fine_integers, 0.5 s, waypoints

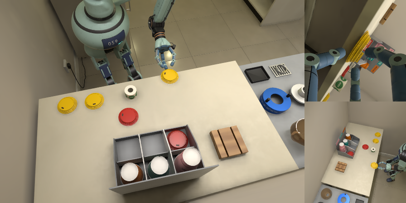R 379 138 18, 87 -35 -34, 32 -13 94, 40, tips 0 -28 146, 24 14 147, -24 14 147. Base. Camera 876 -314 823, -39 28 -88, 58 82 0
37922,13830,1774,16612,11237,7857,3985,0,-2796,14640,2397,1398,14660,-2423,1416,14660,0,0,0

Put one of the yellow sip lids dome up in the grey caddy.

40105,12832,1621,16626,11245,7865,3988,0,-2807,14644,2458,1410,14611,-2397,1435,14626,27,13,0
